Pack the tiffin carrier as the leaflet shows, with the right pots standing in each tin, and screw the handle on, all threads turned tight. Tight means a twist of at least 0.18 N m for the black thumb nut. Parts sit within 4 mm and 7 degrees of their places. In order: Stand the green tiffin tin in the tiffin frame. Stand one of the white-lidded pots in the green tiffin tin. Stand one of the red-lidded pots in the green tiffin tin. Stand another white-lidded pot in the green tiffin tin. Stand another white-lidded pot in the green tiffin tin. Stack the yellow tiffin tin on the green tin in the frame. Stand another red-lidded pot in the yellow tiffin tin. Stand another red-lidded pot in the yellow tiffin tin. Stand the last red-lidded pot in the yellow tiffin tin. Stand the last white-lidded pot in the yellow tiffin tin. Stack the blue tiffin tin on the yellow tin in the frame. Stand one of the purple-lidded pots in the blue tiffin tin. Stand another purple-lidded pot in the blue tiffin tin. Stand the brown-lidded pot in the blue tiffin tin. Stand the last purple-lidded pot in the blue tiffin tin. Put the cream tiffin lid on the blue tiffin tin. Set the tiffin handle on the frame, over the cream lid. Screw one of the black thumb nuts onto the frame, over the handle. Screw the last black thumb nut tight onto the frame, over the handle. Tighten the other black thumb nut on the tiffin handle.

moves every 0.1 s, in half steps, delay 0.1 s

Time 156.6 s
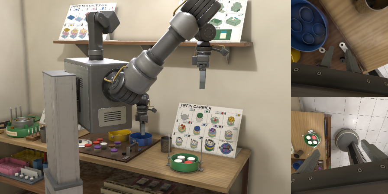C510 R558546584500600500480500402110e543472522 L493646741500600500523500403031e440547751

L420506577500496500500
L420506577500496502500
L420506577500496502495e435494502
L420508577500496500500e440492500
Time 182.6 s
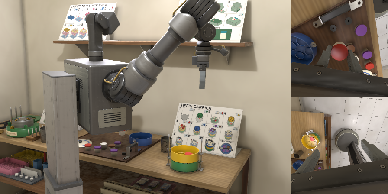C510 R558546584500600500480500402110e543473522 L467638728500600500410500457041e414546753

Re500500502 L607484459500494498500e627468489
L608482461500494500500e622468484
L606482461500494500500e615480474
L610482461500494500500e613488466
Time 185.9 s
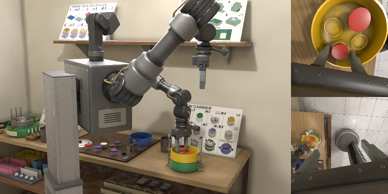C510 R558546584500600500480500402110e543473522 L549649678500600500421500439051e502550705

L498396499
L496388501
L474404504e482418519
L440434509e466426537
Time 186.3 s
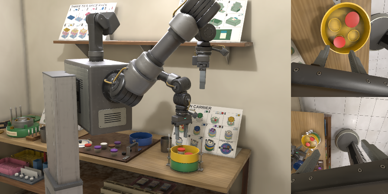C510 R558546584500600500480500402110e543473522 L549630678501600500421501439051e500538708

L409470514500500502500e452458557
L392502521
L389518525
L388526530
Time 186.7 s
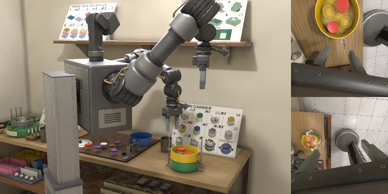C510 R558546584500600500480500402110e543473522 L533622680501600501421501439051e492528718

L390526531
L393526533
L394526537e430516558
L395524542e427512553
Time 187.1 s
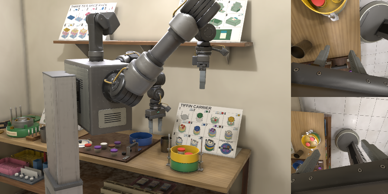C510 R558546584500600500480500402110e543473522 L511627687501600500421501439051e479532732

L396524546
L396524546
L398524546500500500503
L398524548
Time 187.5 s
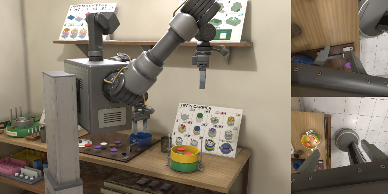C510 R558546584500600500480500402110e543473522 L492632695500600500421500439051e462536743

L397526548
L397524548
L397524548
L397524548e357514515
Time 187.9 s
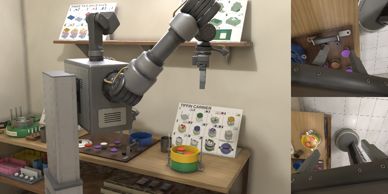C510 R558546584500600500480500402110e543473522 L469637706501600500421501439054e438542751

L396524546e350514502
L398524548
L398524548
L398524548
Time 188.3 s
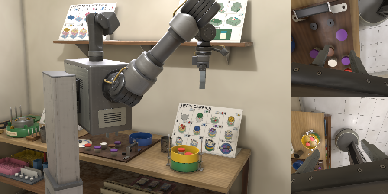C510 R558546584500600500480500402110e543473522 L448642716500600500421500439054e407545752

L398524548
L397524548
L398524548e384492438
L404526544e409486442
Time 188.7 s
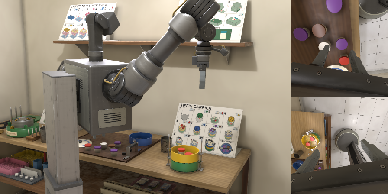C510 R558546584500600500480500402110e543473522 L429647724500600500421500439054e376547742

L421530538e438490456
L454532522e472496480
L482524511
hold
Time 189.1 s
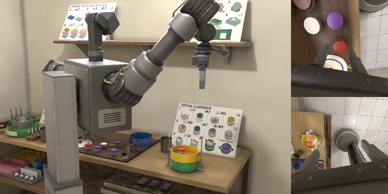C510 R558546584500600500480500402110e543473522 L411653733500600500421500439054e362545733

hold
hold
hold
L500510498
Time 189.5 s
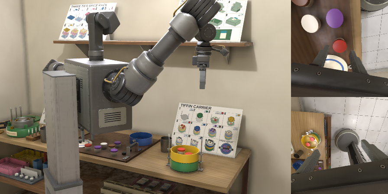C510 R558546584500600500480500402110e543473522 L410655733500600500421500439054e363545734

L500520500
L500532500e530498521
L502540500e540500527
L500538498
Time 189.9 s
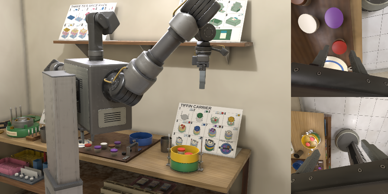C510 R558546584500600500480500402110e543473522 L410658733500600500421500439054e366545736

L500526500500500500500
L500512500
hold
hold
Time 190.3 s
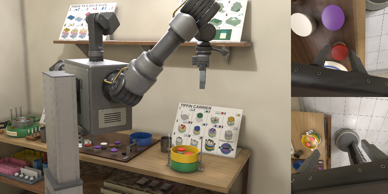C510 R558546584500600500480500402110e543473522 L410664733500600500421500439054e371546739

L500498500500500500460
L500498500500500500460
L500500500500500500460
L500500500500500500460
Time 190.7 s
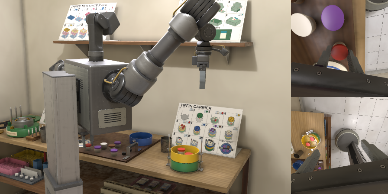C510 R558546584500600500480500402110e543473522 L410664733500600500421500439041e371546739

L500498500500500500490
L500484500500500500490
L504462499500500500490
L517434494500496500500
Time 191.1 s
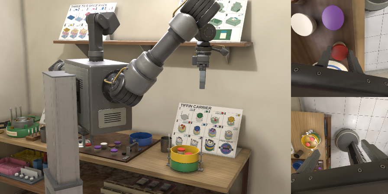C510 R558546584500600500480500402110e543473522 L410662733500600500421500439041e370546739

L534418489500490500500
L566430482500486500500
L595456475500482502500
L613476472499480502500
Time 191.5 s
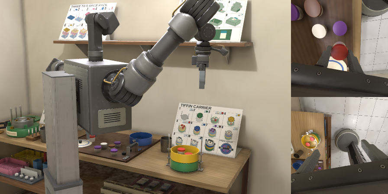C510 R558546584500600500480500402110e543473522 L419648730501600500425501433041e367544737

L616486471498478500500
L616488469500478500500
L613488466500480500500e642518539
L616486467500480500500e645510530
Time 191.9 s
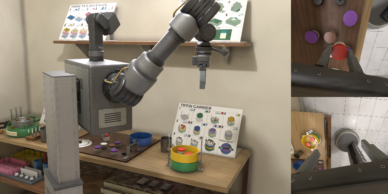C510 R558546584500600500480500402110e543473522 L443645725500600500436500423041e391549748

L614488468500478500500
L614490468500478500500
L616490467500480500500e638496499
L614488470500480500500e630482493
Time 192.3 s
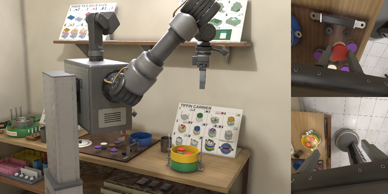C510 R558546584500600500480500402110e543473522 L466643718500600500448500414041e420551753

L614486468500480498500e631470480
L614486468500478498500e621468474
L614486470500478500500e614476468
L614488470500480500500
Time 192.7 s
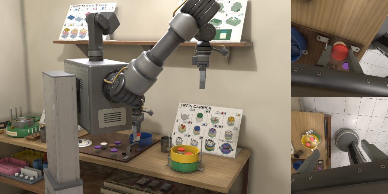C510 R558546584500600500480500402110e543473522 L490640712500600500462500408041e446546749

L614488468500480500500
L614488468500480498500
L613488464500478498500
L609488459502480500500
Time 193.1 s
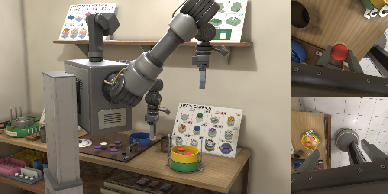C510 R558546584500600500480500402110e543473522 L513638705500600499476499403041e467545740

L610488452502480500500e595482427
L606488447502480500500e594472421
L603486444500478498500e583482420
Re498500499 L598488437500478498500e575498413
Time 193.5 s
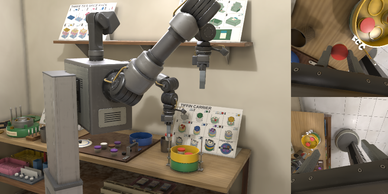C510 R558546584500600500480500402110e543473522 L533636697499600500488500401041e486542726

L594488429500478498500e572494406
L588494423502480500500e573494393
L582498424501480498500e560500394
Re502498500 L564534435500484498500
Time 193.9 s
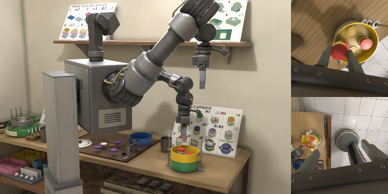C510 R558546584500600500480500402110e542473522 L554634681499600500505500400041e502541707

L544570454500486498500
L519582479
L507564496
L499546504
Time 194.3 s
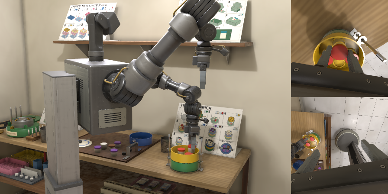C510 R558546584500600500480500402110e543473522 L562646672500600500513500401041e509550690

L497528503500500500500
L498514499
hold
hold
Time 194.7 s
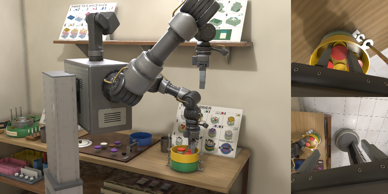C510 R558546584500600500480500402110e543473522 L562651673500600500514500401041e509555689

hold
hold
L500500500500500500510
hold
hold
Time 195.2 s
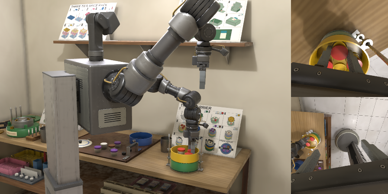C510 R558546584500600500480500402110e543473522 L562651672500600500513500401045e509555688

hold
L499492502
L499476502
L494452510500506500500
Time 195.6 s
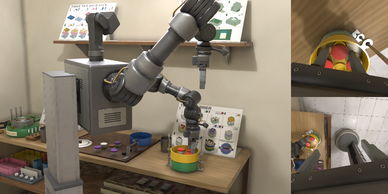C510 R558546584500600500480500402110e543473522 L562650673500600500513500401051e509555689

L484426520500516500500
L466428546500526500500
L447454569500532500500
L430486585500534502500
